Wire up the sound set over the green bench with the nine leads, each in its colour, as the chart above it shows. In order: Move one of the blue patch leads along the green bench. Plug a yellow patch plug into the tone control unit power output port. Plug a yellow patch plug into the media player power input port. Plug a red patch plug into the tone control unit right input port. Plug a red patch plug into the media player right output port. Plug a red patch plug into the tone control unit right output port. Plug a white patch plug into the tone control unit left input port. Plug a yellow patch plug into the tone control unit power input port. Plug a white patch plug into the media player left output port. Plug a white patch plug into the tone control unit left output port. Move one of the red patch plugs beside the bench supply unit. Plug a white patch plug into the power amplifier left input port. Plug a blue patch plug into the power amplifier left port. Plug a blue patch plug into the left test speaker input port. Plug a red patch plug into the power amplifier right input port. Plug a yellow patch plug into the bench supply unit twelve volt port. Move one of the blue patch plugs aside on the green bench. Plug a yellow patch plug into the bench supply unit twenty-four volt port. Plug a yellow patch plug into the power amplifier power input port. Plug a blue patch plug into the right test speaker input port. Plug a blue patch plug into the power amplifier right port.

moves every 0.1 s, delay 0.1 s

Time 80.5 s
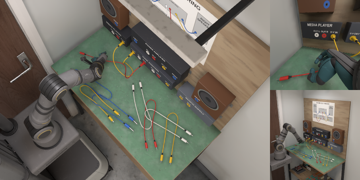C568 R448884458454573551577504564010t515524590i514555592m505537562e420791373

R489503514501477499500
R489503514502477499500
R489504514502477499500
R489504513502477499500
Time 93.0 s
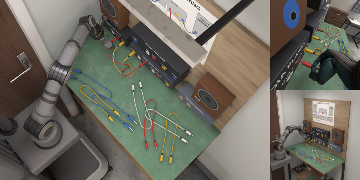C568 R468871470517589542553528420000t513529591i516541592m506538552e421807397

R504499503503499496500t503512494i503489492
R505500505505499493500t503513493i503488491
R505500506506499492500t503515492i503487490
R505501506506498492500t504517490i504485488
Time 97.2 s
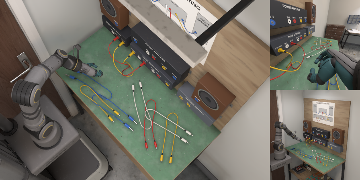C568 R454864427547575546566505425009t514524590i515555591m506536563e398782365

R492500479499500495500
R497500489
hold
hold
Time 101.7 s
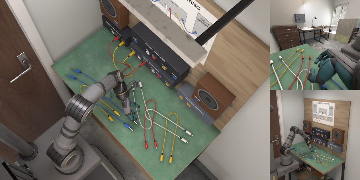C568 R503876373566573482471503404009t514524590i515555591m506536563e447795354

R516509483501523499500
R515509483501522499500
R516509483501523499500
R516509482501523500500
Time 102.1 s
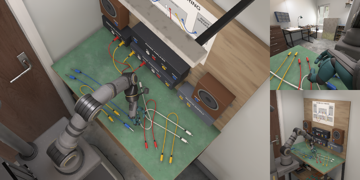C568 R509879367559573465445504417009t514524590i515555591m506536563e454801356

R516510482501523500500
R515510481501522500500
R515510482500522499500
R514509483500522499500
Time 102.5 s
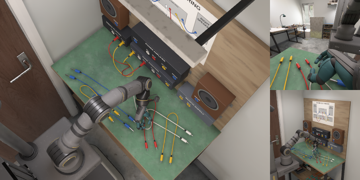C568 R514883360547573451424505435009t514524590i515555591m506536563e462808357

R513510485500521499500
R512514485501515499500
R511519485500509500500
R508519488500504500500
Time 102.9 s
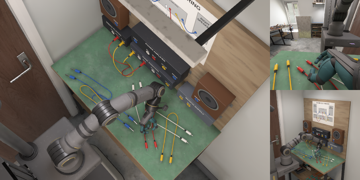C568 R518887354534573440410506456009t514524590i515555591m506536563e469816356

R505517492
R503511495
R501507497
R501503498
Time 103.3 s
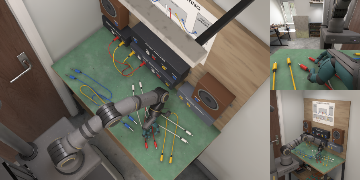C568 R520893351531573439409506460009t514524590i515555591m506536563e472821355

hold
hold
hold
R502505494
R504510489
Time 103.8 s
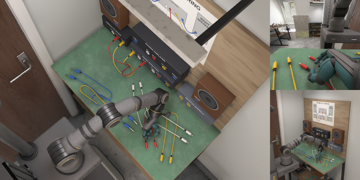C568 R520894350532573439409506460009t514524590i515555591m506536563e472821355

R505513488
R504512491
R502511495e505506495
R501510497e505505494
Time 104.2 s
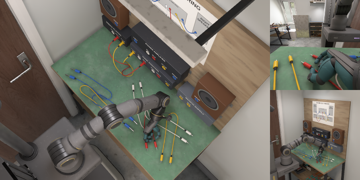C568 R522898347532573439409506460009t514524590i515555591m506536563e473823354

hold
hold
hold
R501503500t500502500i500499501
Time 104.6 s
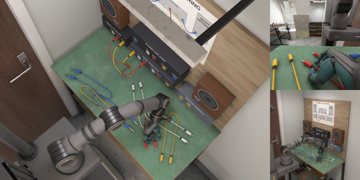C568 R522900346532573439409506460009t514524590i515554591m506536563e475824353

Rt500504500i500496501
hold
Rt500503500
Rt500502500i500496501
Ri500496501
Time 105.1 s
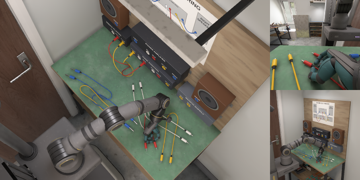C568 R522900346531573439409506460004t515528590i516551591m506536563e475824353

Rt500497500
Ri500496501
Ri500496501
Ri500496501
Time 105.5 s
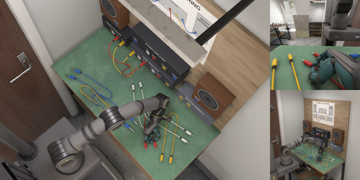C568 R522900346531573439409506460003t515526590i516547591m506536563e475824353

hold
Rt500505498i500497498m500500499
Rt501512495i501492494m500500497
Rt502518491i503487490
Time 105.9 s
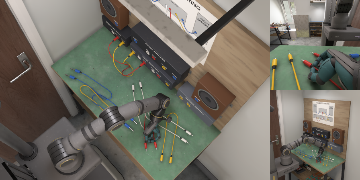C568 R522900346531573439409506460000t515527590i516543591m506537562e475824353

R501501499t502517491i503486490
R501498500t503518491m500500497
R500493502i503485489
R500486504t503518490i504484488m500500497
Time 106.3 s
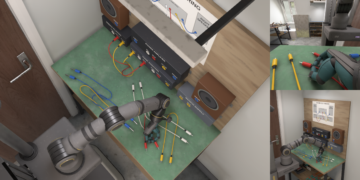C568 R522900346531573439409506460000t514530590i516543591m505537559e475824352

R499480505t502514493i503486491m500500497
R499478506t501510495i502490494
R498479506t501509496i502491495m500500497
R499485505i502491494
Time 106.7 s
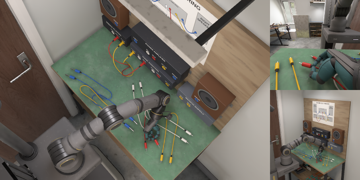C568 R522893348532573439409506460000t514530590i516543592m506537556e474821352

Rm500500498
hold
Rm500501498
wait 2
R500499501500497500500
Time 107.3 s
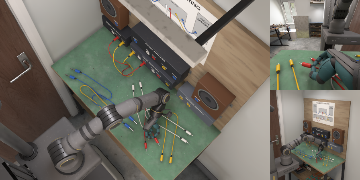C568 R521890349532573439409506460000t514530591i516543592m506538553e473819352

R499498504500494500500
R499496507501489499500
R499495509501485499500
R499494511501482499500
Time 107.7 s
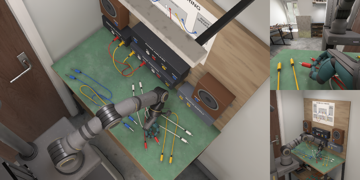C568 R521890350536573442412506454000t514530591i516543592m506538553e471818353

R498493513501479500500
R498493514501478500500
R498493514501477500500
R499493514501477499500
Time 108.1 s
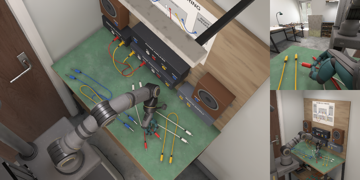C568 R521888355549573453425507434000t514530591i516543592m506538553e467811354

R499492514501477499500
R499492514501477499500
R498492514501477500500
R499492514501477500500
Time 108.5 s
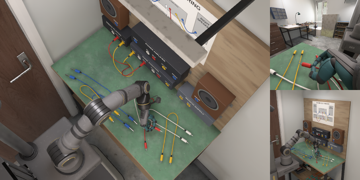C568 R521885361561573469447509416000t514530591i516543592m506538553e461805353

R499492515501477500500
R500492517501477500500
R499491518501477500500
R500490519501477500500
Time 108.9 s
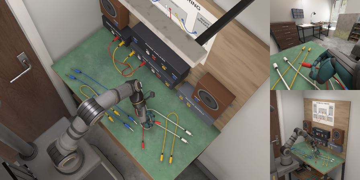C568 R521883367567574488473510404000t514530591i516543592m506538553e456799351

R500490519501477500500
R500490519501477500500
R500491519501477500500
R499491519501477500500
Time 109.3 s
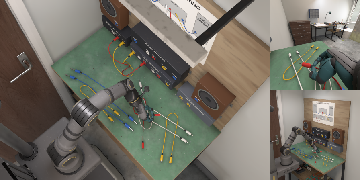C568 R521879374567574508501511401000t514530591i516543592m506538553e451794348

R498492520501477500500
R497491525501477501500
R495490530501477501500
R493490533501477501500
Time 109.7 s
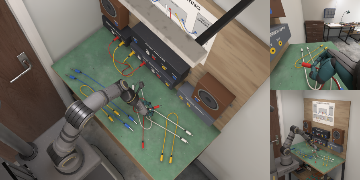C568 R520876382562574528528512405000t514530591i516543592m506538552e446791345

R492490534501477500500
R490490539501480500500
R490489542501484500500
R493491540501489501500
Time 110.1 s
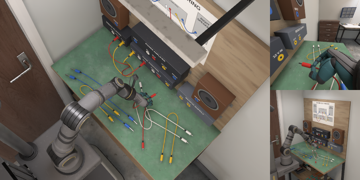C568 R516873395552574544553513416000t514530591i516543592m506538553e443789344

R499494533501492501500
R505497524
R509499516
R508500509
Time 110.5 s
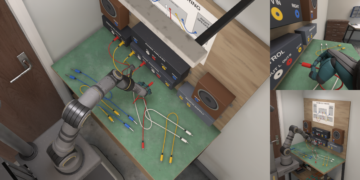C568 R515871408546574550562514423000t514530591i516543592m506538553e445790347

R506500504
R503500502
R502500501
hold
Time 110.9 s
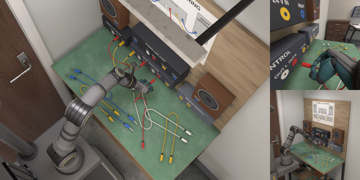C568 R517870410545574550562514423000t514530591i516543592m506538552e446792348

hold
hold
R502500501501500499500
R504500503501500498500
R504500504502501497500
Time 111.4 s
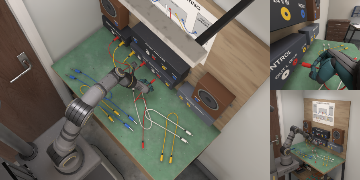C568 R517871411546573551562514423000t514530591i516543592m506538552e446792348

R504500504502501497500
R505499504
R505500503
R505500503
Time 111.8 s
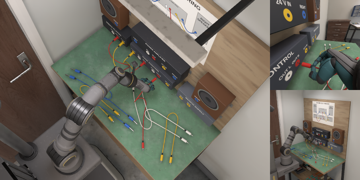C568 R519871413549571552562514423000t514530591i516543592m506538552e447793350

R504500503
R505499504
R505499505
R506500506t502511495i502490494
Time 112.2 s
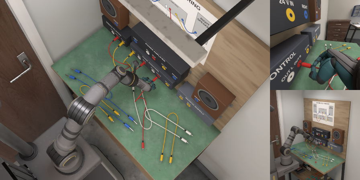C568 R520871414549571551562514423000t514530591i516543592m506538552e448794351

R506501507t503512494i503488492
R506502507t503514492i503487490
R507501507t503516491i503485489
R508501509t504517490i504484488
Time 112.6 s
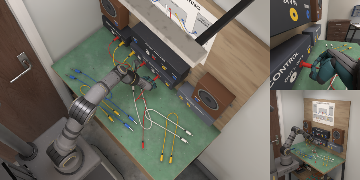C568 R521871415549571551562514423000t513530590i516543592m506538552e449795352

R508501509t504519489i504482486
R507502508
R505501506
R504500504
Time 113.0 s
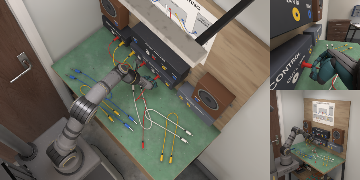C568 R522871416549571551562514422000t512530590i516544592m506538552e450796353

R503500501
R501500499
R500500498
R499500498
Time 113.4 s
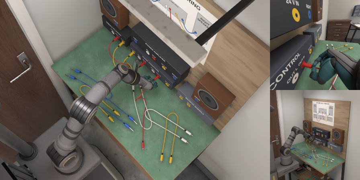C568 R522870416549570552562514423000t512530590i516544592m506538552e450796352

hold
Rt504515491i503485488
Rt503511494i502489492m500500499
Rt503510495i502490493
hold
Rm500500501
Rt503508496i502492494
Rt502503498i500500497m500499505
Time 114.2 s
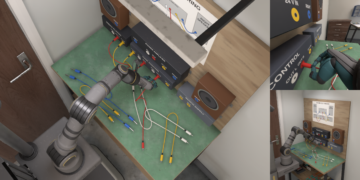C568 R522871415549571552562514423000t513530591i516543593m506538552e449795352

Rt501497500i499508499m500499505
Rt501494501i499511500m500499505
R501500499t501493501i499511500m500500503
Rt500495500i499506500
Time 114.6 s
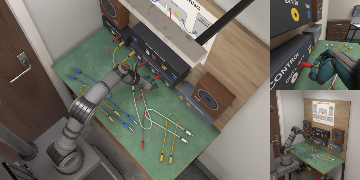C568 R522871415549571552562514423005t514527591i515551592m506537557e449795352

Rt500498499m500500505
Rt500500499
R498495498
R495486494
